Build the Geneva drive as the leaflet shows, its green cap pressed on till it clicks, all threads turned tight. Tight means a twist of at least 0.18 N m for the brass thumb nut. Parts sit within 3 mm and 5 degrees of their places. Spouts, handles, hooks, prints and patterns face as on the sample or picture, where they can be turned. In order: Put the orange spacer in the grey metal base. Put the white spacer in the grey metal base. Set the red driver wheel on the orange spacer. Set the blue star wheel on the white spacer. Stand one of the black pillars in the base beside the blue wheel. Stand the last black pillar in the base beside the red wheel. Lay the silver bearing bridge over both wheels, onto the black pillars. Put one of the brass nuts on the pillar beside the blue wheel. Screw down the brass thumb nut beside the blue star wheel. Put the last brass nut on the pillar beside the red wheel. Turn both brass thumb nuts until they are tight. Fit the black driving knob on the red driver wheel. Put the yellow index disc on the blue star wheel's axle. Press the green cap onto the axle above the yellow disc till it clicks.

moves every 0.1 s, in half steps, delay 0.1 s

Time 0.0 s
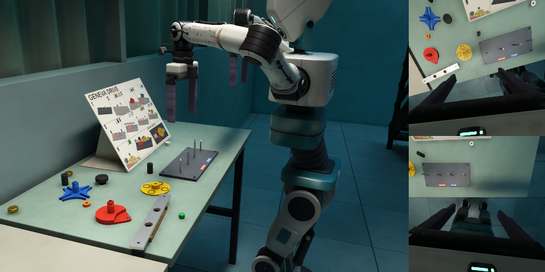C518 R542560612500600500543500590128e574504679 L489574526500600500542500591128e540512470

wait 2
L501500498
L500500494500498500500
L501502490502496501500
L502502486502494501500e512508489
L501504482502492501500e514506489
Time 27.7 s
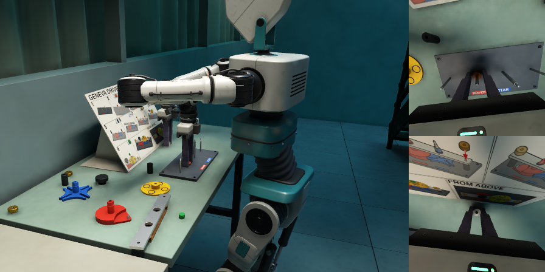C518 R467635626500600500527500596022e531550660 L492632565500600500527500596035e454549501

R518444475500502500500 L498424497
R539436449500516500500 L490404480
R557444424499530498500e503456501 L477404458
R564450413501534497500 L462434427
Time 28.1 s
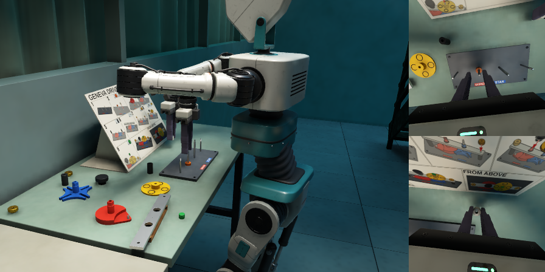C518 R473624618499600500535501594022e532544662 L491616562500600501527499596035e455541497

R566454412501534497500 L447468403497502499500
R567454409499532498500 L440490391
R566456412499532498500 L441500389498502501500
R562462417499534498500 L441504389
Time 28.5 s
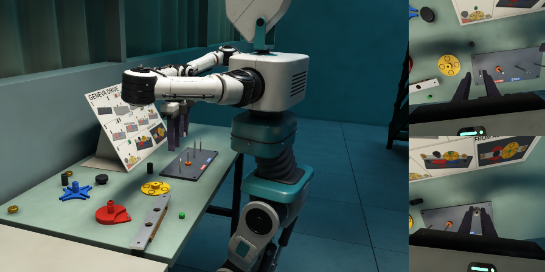C518 R487613598499600500558500582022e531535659 L479609541501600501528499596035e465540470

R554472426500532500500 L440504387
R538490447500520500500 L438506388
R524508470 L438506388498502501500
R511510487 L438504388e584520453
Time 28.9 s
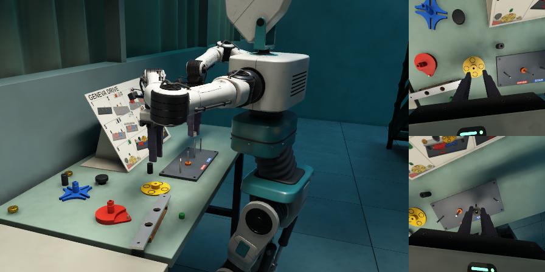C518 R498609584499600501572500570022e528530652 L466609517500600501528499596035e486546446

Re499496498 L440504387e569520464
R500500500 L440504387e557514475
L438506388498502501500e544508483
L439508390e531506489
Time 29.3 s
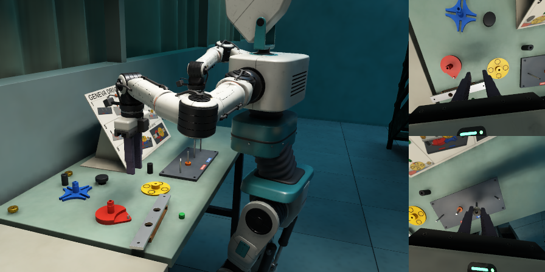C518 R499610583499600501572500570022e527530651 L452610489501600502530498596035e505550437

L443510397e519504493
L457522421e506502499
L474530448e504502500
L486522473
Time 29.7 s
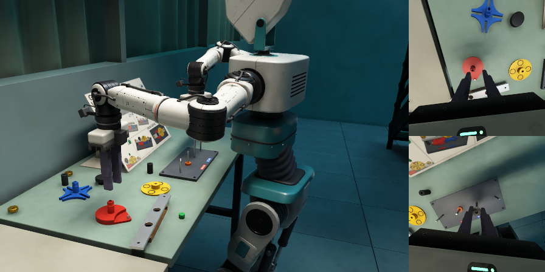C518 R498610583499600501572500570022e527530651 L443613473501600501530498595035e508551436

L495508491497500502500
hold
hold
R499502498
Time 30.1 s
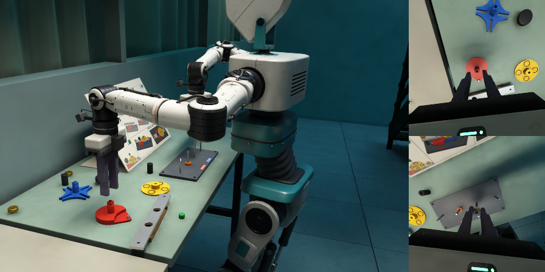C518 R498610583500600501572500570022e527530651 L442615471500600500530500595035e508551436

R499504498
R500512500
R500520500
R500522500
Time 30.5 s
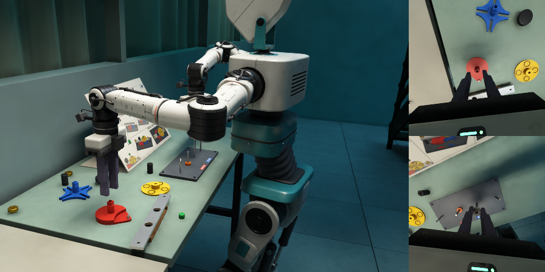C518 R498612583500600501572500570022e527530651 L442615471500600500530500595035e508551436

R500518500
R500510500
hold
R500500500
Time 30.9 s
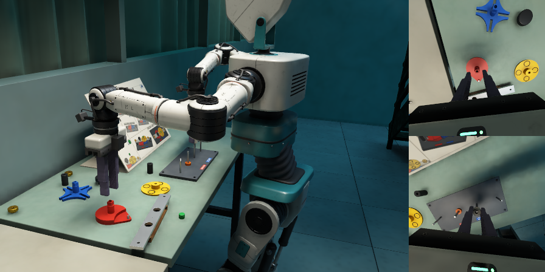C518 R498615583500600501572500570022e526532651 L442615471500600500530500595035e508551436

hold
R500504500 L500502500
R500524500 L500518500
R500548500 L498536501
R498560501 L498540501
R500562500 L500536500
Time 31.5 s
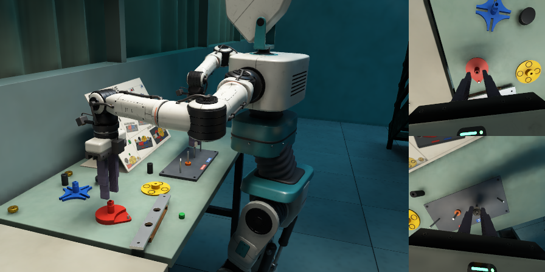C518 R498622583500600501572500570022e525537650 L442620472500600500530500595035e508550436

R500550500 L502526499
R500534500 L500516500
R500516500 L500508500
hold
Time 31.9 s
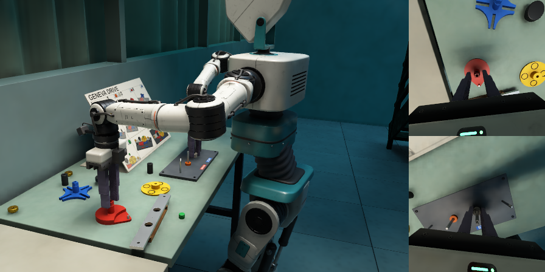C518 R498631583500600501572500570022e525542650 L442625471500600500530500595035e508550436

hold
L500500500500502500465
hold
hold
hold
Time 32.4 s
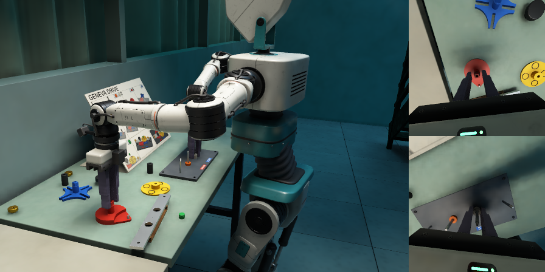C518 R498632583500600501572500570022e525542650 L442626471500600500531500595020e508550436

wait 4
R500502500500500500513
hold
hold
hold
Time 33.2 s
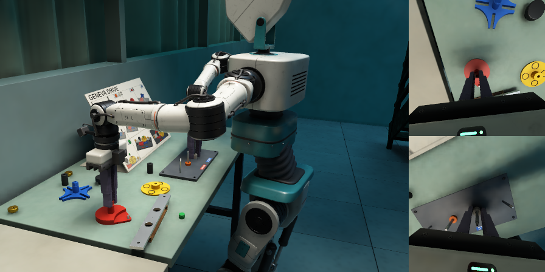C518 R498632583500600501572500570035e525542650 L442626471500600500531500595013e508550436

hold
hold
R500480500 L502486508
R500444500 L510460520
R501412502 L525448546500510500500
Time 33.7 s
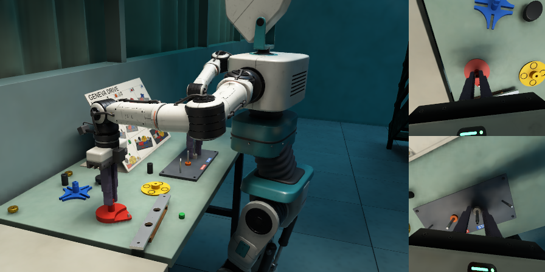C518 R498626583499600501572500570035e525539650 L443622473500600500531500595013e508550436

R502392503 L543454577500530500500e494504501
R512392516499502498500e526440520 L553464597502542499500e482504509
R526404540499508498500 L554472603502542499500e468498512
R543428565500516500503 L555476604502540499500e455490518
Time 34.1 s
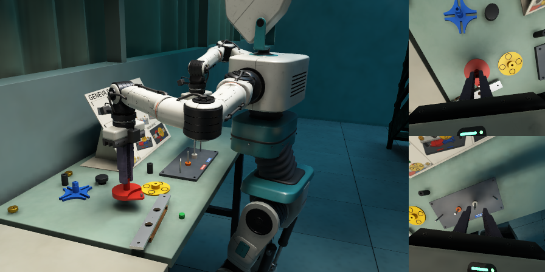C518 R501603587499600500574500568035e531526656 L453613493499600500555500584013e504550437

R558462586500524500500 L558478605501540497500e443486525
R566486596499528498500 L557478603499540498500
R565496598501528497500 L557478603500538500500
R567498600501528497500 L557480603502538499500
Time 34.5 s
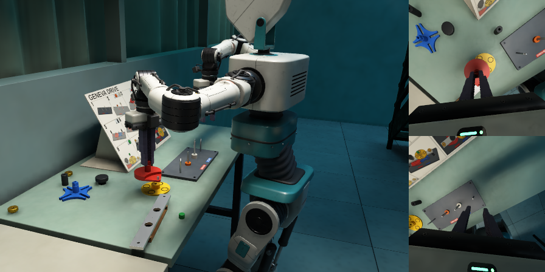C518 R513598605499600500584501554038e545523670 L464609513500600499575501566013e493547442

R568498599501528497500 L555478604502538499500
R568498599501526497504e624512556 L556478606502538499500e409464589
R564498597502526499500e629516544 L557478603502538499500e414458602
R557498585502524499500e616522531 L556476602502540499500e423460618
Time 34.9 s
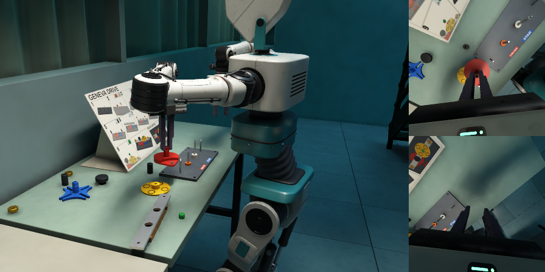C518 R527597627499600499593501536042e570526685 L477605536499600499591501541013e473541458

R546500566501518497500e592522517 L557478603502542499500e433460626
R528502544501510497500e558514507 L552486599502538499500
R511500519 L547498591502532499500
R502500503502502499500 L534514566502524499500
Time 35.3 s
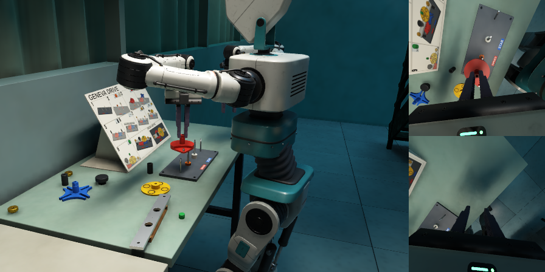C518 R536597639500600499597500525042e591531689 L489601558499600499599501513013e459533486

L516528535
R501500497500500500500 L504528511502502499500
hold
R500500500 L501502502
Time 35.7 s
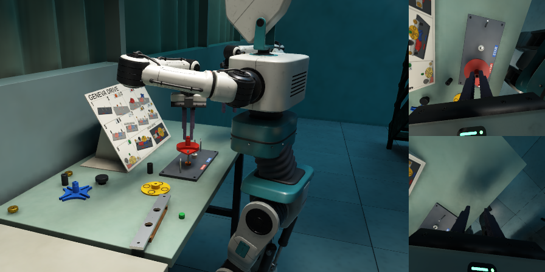C518 R536597639500600500597500525042e592531689 L493606564500600500600500505013e455534499

hold
hold
L498500501
L501504502
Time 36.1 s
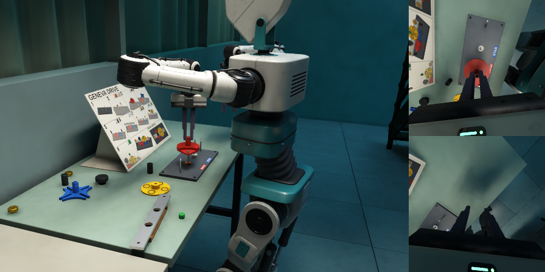C518 R536597639500600500597500525042e592531689 L493606565500600500600500505013e455534500

L501512502
L500516500
L500512500
hold
